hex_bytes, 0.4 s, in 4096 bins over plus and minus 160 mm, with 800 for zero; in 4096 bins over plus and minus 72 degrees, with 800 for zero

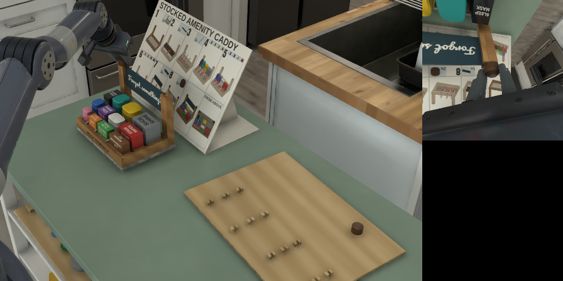R -243 780 1467, 22 80 55, -93 0 36, 25. Base. Camera 963, 0 59 81, 100 0 0

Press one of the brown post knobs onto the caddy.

7EF8067F18017EF7FDFFC800800800
